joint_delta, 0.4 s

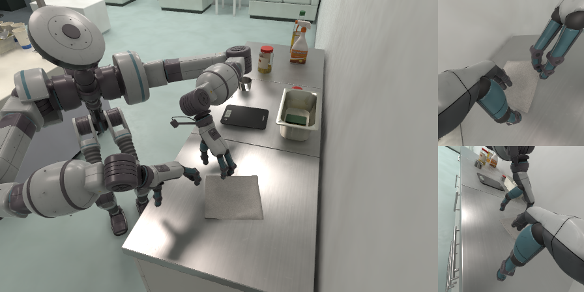R joints 119 24 -71 92 108 -65 -32, 712 154 77, -3 18 -98, -12 98 18, 119, tips 21 -14 152, 30 130 154, 6 130 154. L joints -34 108 80 128 64 -83 76, 667 325 64, 0 -1 -100, -95 -32 0, 78, tips 21 -9 153, 30 -107 154, 6 -107 155. Torso joints 268. Camera 1319 -6 805, -67 36 -66, 47 88 0

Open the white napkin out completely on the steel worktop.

R492500499499497502497500t500500500i500500500m500500500 L478510484492476523507478t500488500i500513500m500513500 T507
